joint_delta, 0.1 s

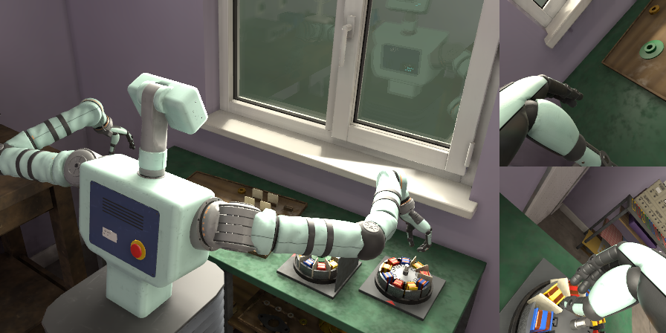R joints 62 66 -43 72 89 -130 154, 568 -519 882, 2 -2 -100, -11 -99 1, 13, tips 13 26 104, 20 53 105, 5 51 105. L joints -33 75 55 128 104 -83 43, 356 458 970, 0 0 -100, -100 0 0, 81, tips 13 10 103, 18 -89 104, 3 -90 105. Torso joints 191. Base. Camera -662 -787 1782, 72 50 -49, 58 -82 1

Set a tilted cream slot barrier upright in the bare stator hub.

R503500500498504495501499t500500500i500500500m500500500 L500501500500500500500500 B500500500
